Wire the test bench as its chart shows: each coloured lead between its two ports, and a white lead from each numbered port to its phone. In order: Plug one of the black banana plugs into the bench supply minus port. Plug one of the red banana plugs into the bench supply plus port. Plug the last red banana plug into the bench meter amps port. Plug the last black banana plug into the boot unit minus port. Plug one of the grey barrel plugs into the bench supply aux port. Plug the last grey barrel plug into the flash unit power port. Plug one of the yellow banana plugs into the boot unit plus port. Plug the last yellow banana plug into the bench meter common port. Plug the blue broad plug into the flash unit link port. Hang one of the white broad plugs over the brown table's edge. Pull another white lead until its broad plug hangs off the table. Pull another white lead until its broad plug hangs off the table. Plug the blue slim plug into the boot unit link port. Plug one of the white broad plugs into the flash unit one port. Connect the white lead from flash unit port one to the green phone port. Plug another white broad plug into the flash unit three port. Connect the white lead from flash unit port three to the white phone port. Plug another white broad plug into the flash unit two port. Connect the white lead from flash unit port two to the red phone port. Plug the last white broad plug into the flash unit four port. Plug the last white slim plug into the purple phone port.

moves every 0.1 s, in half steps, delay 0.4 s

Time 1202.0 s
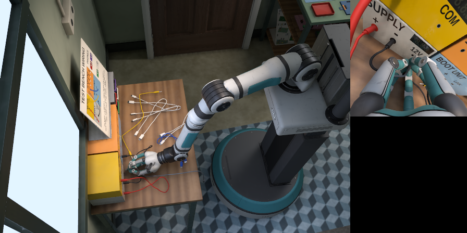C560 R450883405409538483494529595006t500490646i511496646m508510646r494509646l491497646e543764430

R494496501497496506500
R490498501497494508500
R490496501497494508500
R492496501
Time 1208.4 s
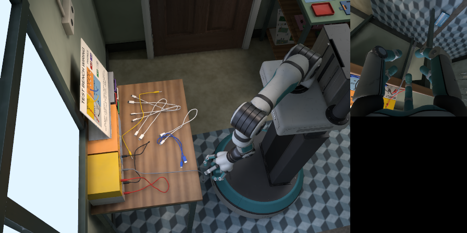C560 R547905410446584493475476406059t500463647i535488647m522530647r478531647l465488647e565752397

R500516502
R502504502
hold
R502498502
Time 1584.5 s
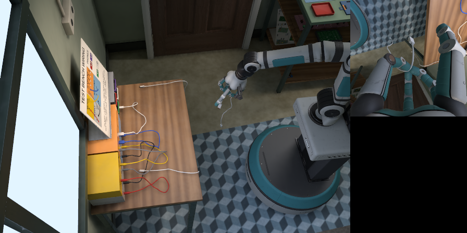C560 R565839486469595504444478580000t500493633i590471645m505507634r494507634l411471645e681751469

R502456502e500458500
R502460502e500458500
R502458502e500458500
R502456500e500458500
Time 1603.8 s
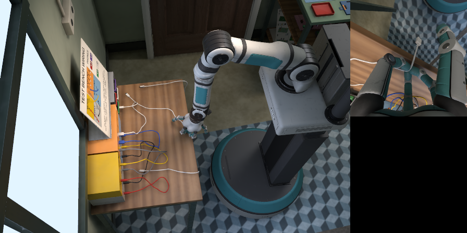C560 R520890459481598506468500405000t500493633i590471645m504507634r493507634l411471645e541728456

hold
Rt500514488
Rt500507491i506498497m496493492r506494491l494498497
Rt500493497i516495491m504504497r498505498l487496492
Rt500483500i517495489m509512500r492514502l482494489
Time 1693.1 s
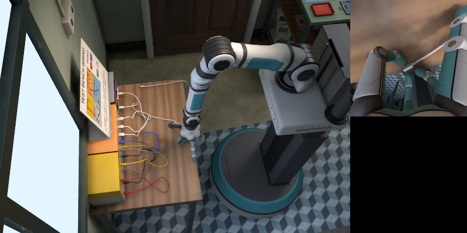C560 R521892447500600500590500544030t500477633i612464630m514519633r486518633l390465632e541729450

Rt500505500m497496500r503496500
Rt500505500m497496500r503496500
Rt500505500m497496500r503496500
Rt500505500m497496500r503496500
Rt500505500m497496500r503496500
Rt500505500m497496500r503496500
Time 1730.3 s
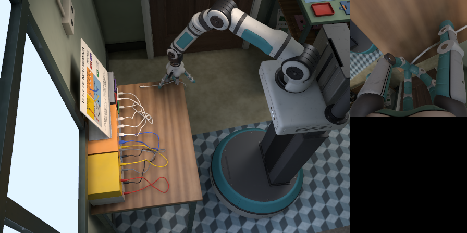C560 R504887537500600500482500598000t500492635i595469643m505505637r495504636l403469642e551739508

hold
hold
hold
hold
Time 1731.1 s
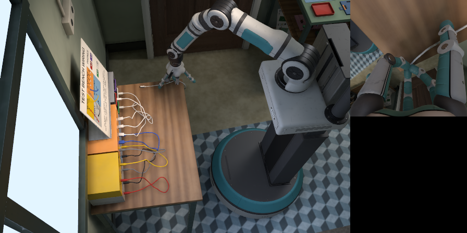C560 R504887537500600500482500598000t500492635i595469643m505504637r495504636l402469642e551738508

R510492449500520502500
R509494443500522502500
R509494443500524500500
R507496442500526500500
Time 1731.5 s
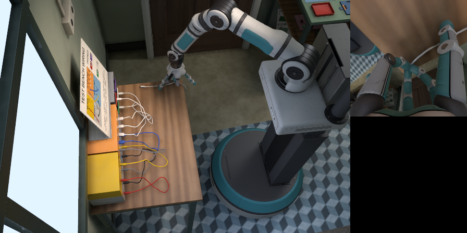C560 R506886532500600500489500599000t500492635i595469643m505504637r495504636l402469642e550736506

R503498444500526500500
R503500444500528500500
R501500444498528500500
R496502449498528500500
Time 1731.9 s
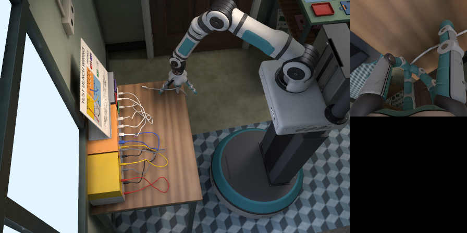C560 R507886520500600500507500600000t500492635i595469643m505504637r495504636l402469642e548732500

R492506455500528500500
R485510460500526500500
R478512465500526500500
R479512473500522500500
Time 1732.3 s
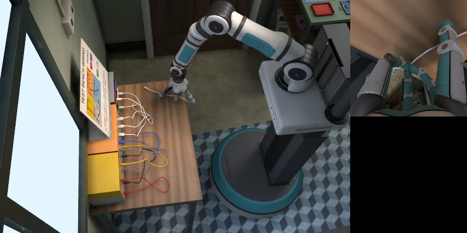C560 R507886508500600500528500596000t500492635i595469643m506504637r495504636l402469642e546730493

R482510480500516502500
R490510487
R495510491
R499506496
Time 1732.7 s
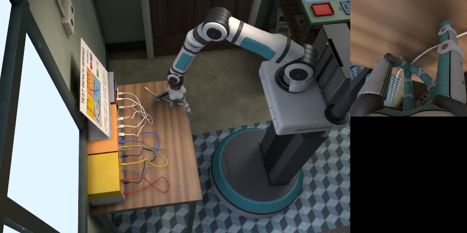C560 R503889500500600500546500589000t500492635i595469643m506504637r495504636l402469641e543733488

R500504498500500500500
R500504500
hold
hold
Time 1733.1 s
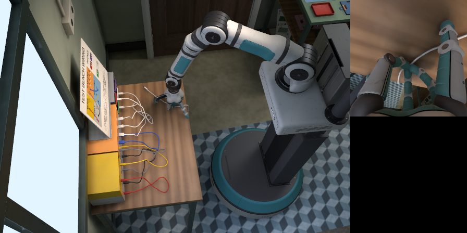C560 R501891498499600500549501587000t500492635i596470642m506504637r495504636l401469641e542735487

hold
hold
hold
hold
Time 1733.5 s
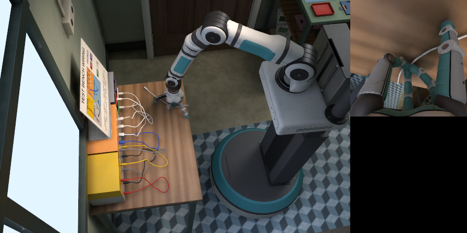C560 R501891498499600500549501587000t500492635i596470642m506504637r495504636l400469640e542735487

hold
hold
hold
hold
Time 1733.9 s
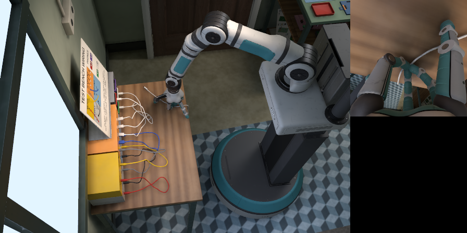C560 R501891498499600500549501587000t500492635i596470642m506504637r495504636l400469640e542735487

hold
hold
hold
hold
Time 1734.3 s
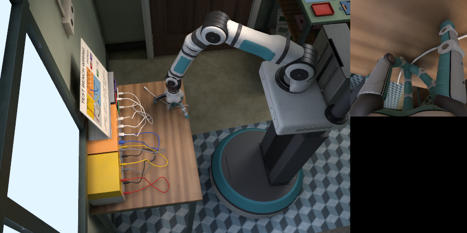C560 R501891498499600500549501587000t500492635i596470642m506504637r495504636l400469640e542735487

hold
hold
hold
hold
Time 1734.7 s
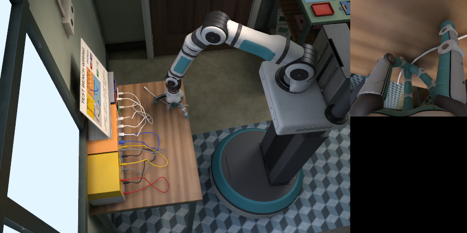C560 R501891498499600500549501587000t500492635i596470642m506504637r495504636l400469640e542735487

hold
hold
hold
hold
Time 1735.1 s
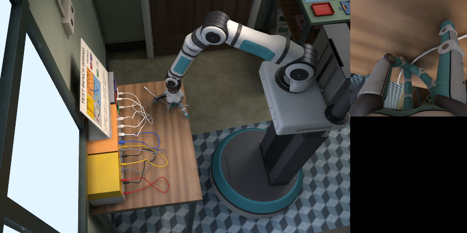C560 R501891498499600500549501587000t500492635i596470642m506504637r495504636l400469640e542735487

hold
hold
hold
hold
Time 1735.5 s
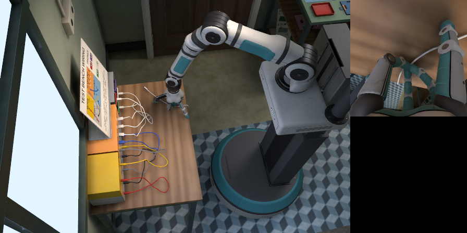C560 R501891498499600500549501587000t500492635i596470642m506504637r495504636l400469640e542735487

R502498500500500500500
hold
hold
hold
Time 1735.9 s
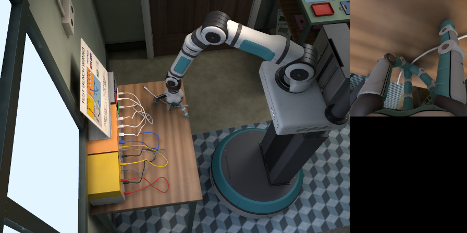C560 R501891498499600500549501587000t500492635i596470642m506504637r495504636l400469640e542735487

R502498500500500500500
hold
hold
hold
hold
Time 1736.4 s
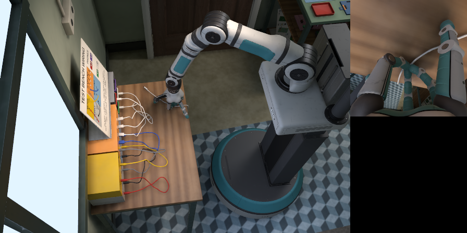C560 R501890498499600499549501587000t500492635i596469642m506504637r495504636l400469640e542735487

Rt500515486i500500499m489489487r510489488l497498498
Rt500506491i506498496m495497493r505497492
Rt500495496i513496490m502506495r497508498l492497494
Rt500490497i515495488m506511499r495509496l489496490
Rt500489499i511496491m506512500r494511498
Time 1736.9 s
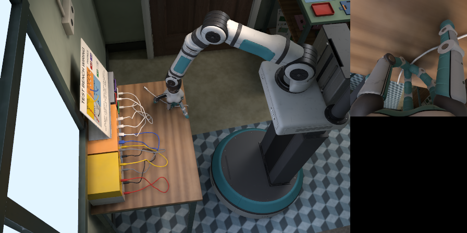C560 R501890498499600499549501587000t500492635i596469642m506504637r495504636l401468641e542735487

Rt500493501i507497494m504507499r495507500
Rt500498501m501502499r498503501l496499496
Rm500499499
Rt500497500m502502500r498503500
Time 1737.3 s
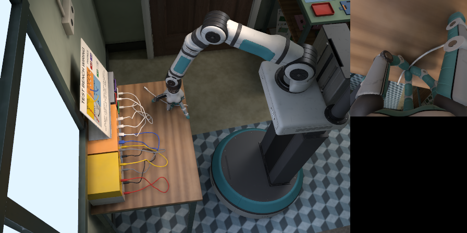C560 R501890498499600499549501587011t500486632i608465633m508511634r492510632l393465634e542735487

Rt500494500m503505500r497505500
Rm503505500
Rr498503500
hold
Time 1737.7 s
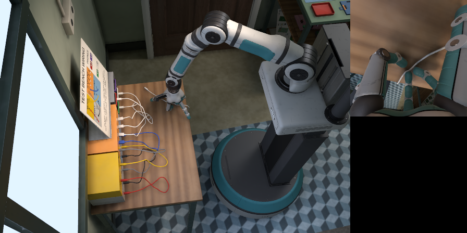C560 R501890498499600499549501587021t500482633i613463629m511515633r489515633l388464629e542735487

hold
R502494500
R502486500500500498500
R502472500
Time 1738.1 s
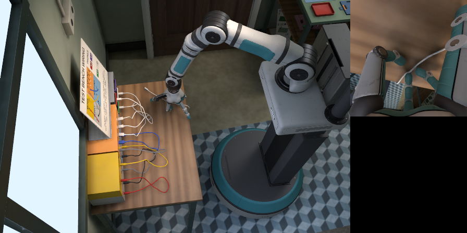C560 R501890498499600499549501587032t500476633i613463629m514520633r486520633l387464629e542735487

R502454498
R502438498
R502432500
R502444500
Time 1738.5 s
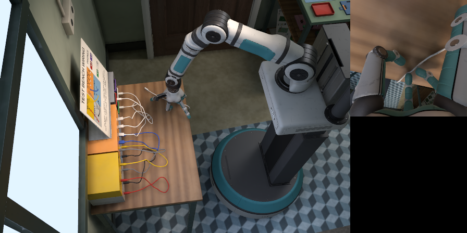C560 R501889498500600500549501587033t500476633i613463629m514520633r486520633l387464629e542734487

R502472500
R502492500
hold
hold
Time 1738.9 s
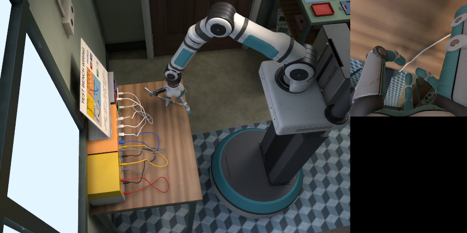C560 R501876498499600500549501587033t500476633i613463629m514520633r486520633l387464629e546724485

Rt500498502i499501501m501501501r499502502l501500501
R502498500502500500500t500486510i493503506m509512510r491512510l506502506
Rt500465516i484506512m523531517r478531517l516505512
Rt500447513i477507515m533545513r467545513l523508516
Rt500453505i479507512m531542504r469542504l522507513
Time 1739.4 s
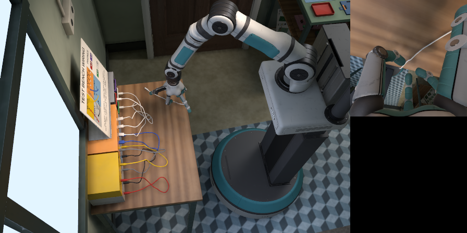C560 R501874498500600500549500587033t500476633i613463629m514520633r486520633l387464629e547721485

Rt500470498
Rt500484497i493502503
hold
hold
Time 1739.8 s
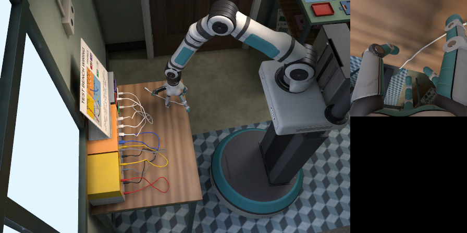C560 R501874498500600500549500587097t500444649i600468639m533546650r467546649l400468639e547721485

hold
R514500500500488500500t500506500i496501501m498498500r502498500l503501500
R530502500500474500500t500510500i493502501m496495500r504495500l507502500
R554504501500450500500t500512500i490503500m495493500r505493500l509503500
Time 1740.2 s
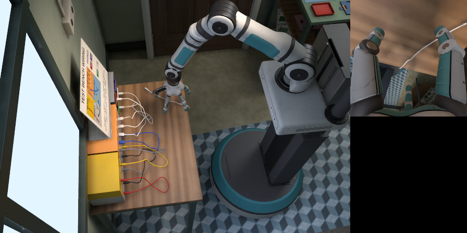C560 R501874498500600500549500587158t500411647i586472646m553572647r448572647l414472646e547721485

R574506501502430500500t500510500i489504500m494492500r506492500l510503500
R586508503502420500500t500507500i490503500m494492500r506492500l510503500
R591508501500418502500t500505500i490503500m494492500r506492500l510503500
R591510501500420502500t500504500i490503500m494492500r506492500l511504500
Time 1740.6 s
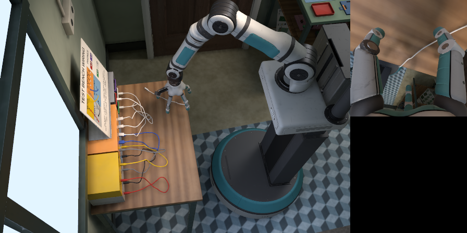C560 R505874498500600500536500593152t500417647i581473647m550569647r450569647l419474647e548719486

R586512503502420500500t500504500i490504500m494492500r506492500l511504500
R576514501502424500500t500506500i490504500m494492500r506492500l511504500
R558516501502436500500t500507500i489504500m494492500r506492500l511503500
R542520501502446500500t500508500i489503500m494492500r506491500l511503500
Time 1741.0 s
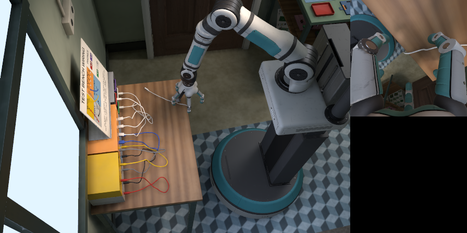C560 R521876499499600501485499599132t500426647i570477647m544560647r457560647l430477647e551716488

R536520500502450500500t500508500i489503500m494491500r506491500l511504500
R536528500504442500500t500508500i489503500m494491500r506491500l511504500
R536544502506426503500t500508500i489504500m493491500r507491500l511504500
R538564503507410505500t500508500i489504500m493490500r507490500l512504500
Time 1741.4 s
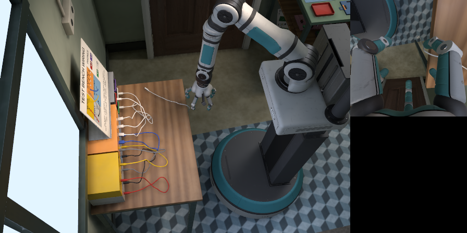C560 R538880499497600501431497573110t500434647i556482647m536550647r464550647l444482647e552717494

R532576502507404509500t500510500i488504500m493490500r507490500l512504500
R524582503504404513500t500511499i489504499m493490499r507490499l511503499
R518588504504406517500t500511499i494502499m496495499r504495499l505502499
R510586503505414521500t500511500i496501500m496495500r504495500l504501500
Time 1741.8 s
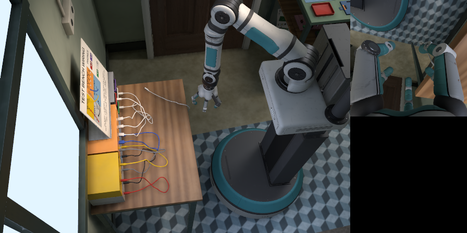C560 R545886500496600502408495539090t500443647i545485647m530541647r470541647l455485647e551722497

R498576500507428521500t500511500m497496500r503496500
R488566501509440521500t500501500i497501499m498497499r502497499l503501499
R478560499512446520500t500508497i486505495m491487495r509487495l514505495
R472556501514452518500t500502500i499500500m499499500r500499500l501500500
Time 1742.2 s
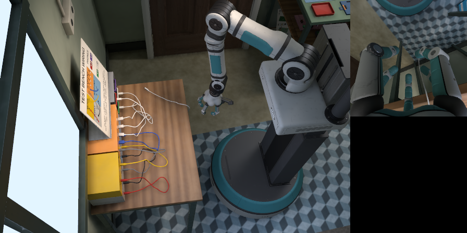C560 R550907500484599498409484461063t500456646i533489646m522530647r478530647l467489646e550747509

R466552500516456518500t500504501m501501501l498499501
R466552498516458518500t500501501
R466552498518458518500r498503501l496499501
R470548500518462518500t500501500
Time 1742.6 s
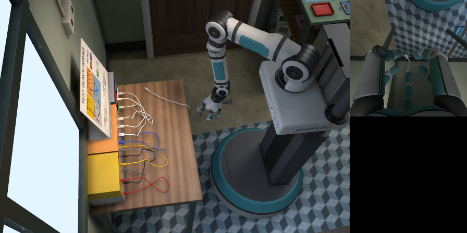C560 R546922500471596495439477424045t500465645i526492644m516523645r484522645l474492644e551763512

R476538501514470514500i501500500
R484524500511480509500
R492510499505490507500
hold
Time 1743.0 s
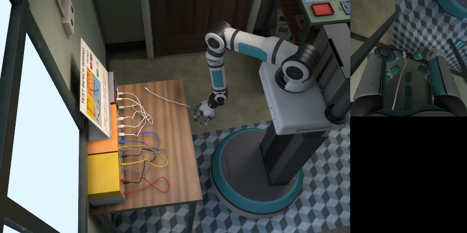C560 R538934500460591495470482406049t500467646i530490647m519526646r481526646l470490646e552777510

hold
hold
hold
R500498496506496501500
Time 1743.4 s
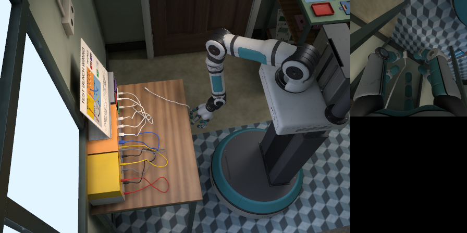C560 R534938500455589495484486402049t500467647i531490647m519526647r481526647l469490646e553782510

R501498490516488502500t500504498i495502498m497495498r504496498l505501498
R501498478534474504500t500501500i499500500m499499500r501499500l501500500
R498498469550462504500t500503499i496501499m497497499r503497499l503501499
R498498468562454502500t500506498i491503497m495493497r505493497l508503497
R498500468564452500500t500500501i501500501m501501501r499501501l499500501
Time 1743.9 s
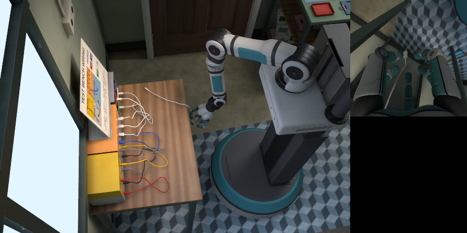C560 R534938500454589496485488402049t500467647i531490647m519526647r481526647l469490646e552782509

R487504472553462498500
R477508477534476498500
R474508485516488500500
R477508491
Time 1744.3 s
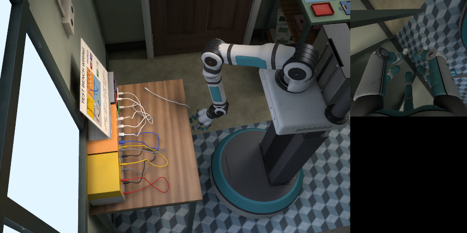C560 R533938495451586513511521403041t500471645i527491645m516522645r484523645l473491645e546785494

R486506496
hold
R500498500
hold
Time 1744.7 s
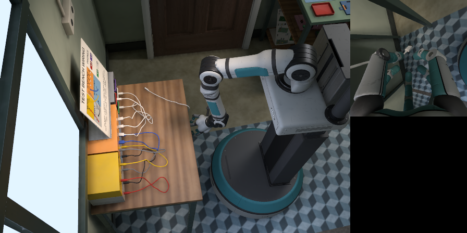C560 R529940490447581526530547417045t500470647i529491647m518525647r482525647l471491647e542790477

hold
hold
R493506505i499500500m499500500r500499500l501500500
R485516510502500502500
R480522516
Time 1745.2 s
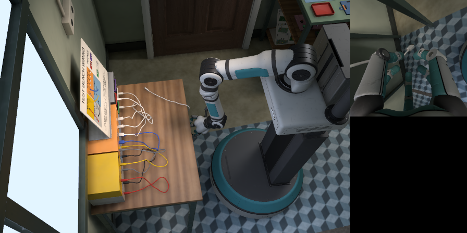C560 R527940489447581526530547417046t500469647i529490647m518525647r482525647l471491647e542790476

R478526517500500502500
R476528517500500504500
R478528517500498504500
R484530516
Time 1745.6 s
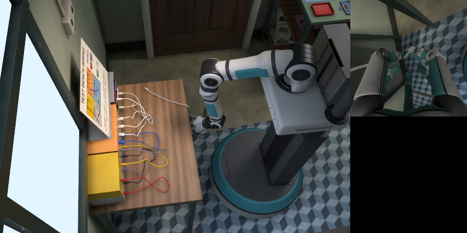C560 R524944491446580527530547417045t500469647i529491647m517525647r482524647l471491647e544793477

R492530517
R499528512500500502500
R501522510
R503514506
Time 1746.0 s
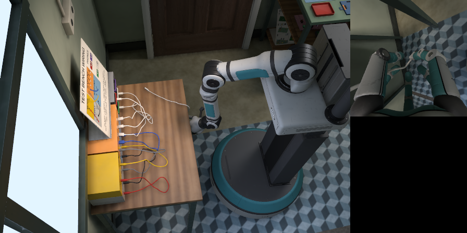C560 R519949495445579526529548417045t500469647i528491647m517525647r482524647l471491647e546798479

hold
hold
hold
hold
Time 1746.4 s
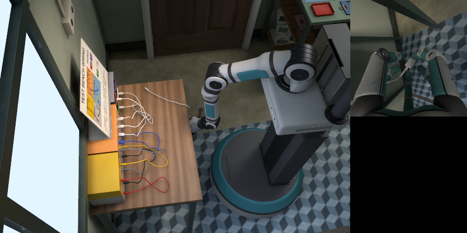C560 R519956497444579526529548417045t500469647i528491647m517525647r482524647l471491647e551805482

Rt500504500i496501500m498497500r503497500l503501500
Rt500506500i495502500m497495500r504496500l505502500
Ri495502500r504496500
Rt500506500i495502500m497495500r503495500l505502500
Rt500505500i495502500m497495500r503495500l505502500
Rt500505500i495502500m497495500r503495500l505501500
Rt500506500i494502500m497495500r504495500l505501500
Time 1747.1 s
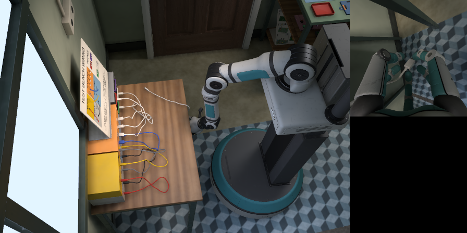C560 R519956497444579526529548417040t500472647i526491647m516523647r484522647l473491647e551805482

Rt500506500i494502500m496495500r504495500l505502500
Rt500506500i494502500m496495500r504495500l505502500
Rt500506499i494502499m496495499r504495499l505502499
Rt500506499i498501499m499499499r504495499l501500499
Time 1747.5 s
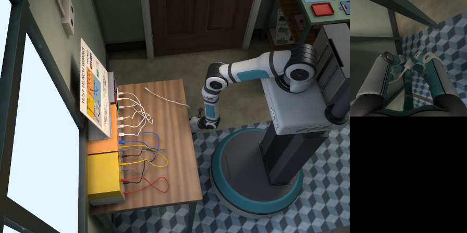C560 R519956497444579526529548417027t500479647i521493647m513517647r487517647l479493647e551805482

Rt500505500r504495499
Rt500499500r503496500
Rt500503497i492503496m495492495r503495496l508503496
Rt500509494i485505492m490486491r507489491l514505493
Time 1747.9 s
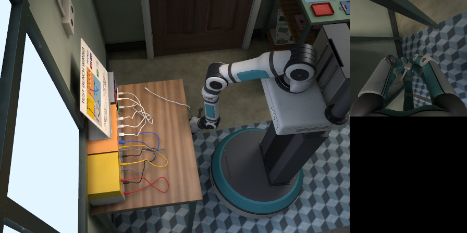C560 R519956497444579526529548417014t500486647i515495648m509513648r491512647l484495647e551805482

Rm491487492
Rm492489493r507491493
Ri488505493
hold
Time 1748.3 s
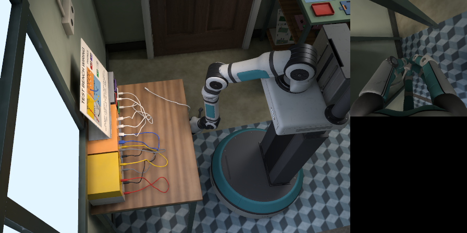C560 R519956497444579526529548417010t500487647i514495647m509513647r494509647l484494646e551805482

Rl511504494
hold
hold
hold
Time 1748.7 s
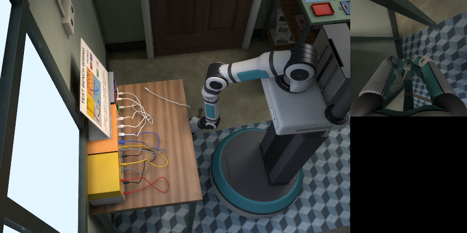C560 R519956497444579526529548417008t500489646i512495646m508512646r494509646l486495646e551805482

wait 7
R512490501
R526476503i489505493m493489494l512504494
R546456506500500498500
R562434508496502498500
R552406506489512495500t500509495i488506493m492488492r507490492l512504493
R530386504481524490500t500510494i486506491m491486491r508488491l514504492
R510376503475530489500t500511493i483506489m489484488r509486489l516506490
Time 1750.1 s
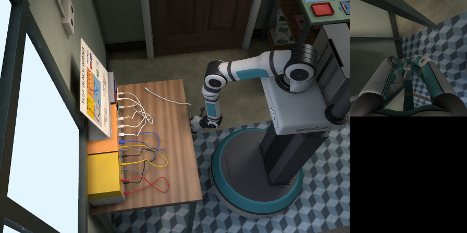C560 R523952498444579526529548417008t500489646i512495646m508512647r494509646l486495646e550802483

R500374502475534489500r510486489l517506490
R498372502477536491500i483506489
R498372500477536493500
R498372500479538493500
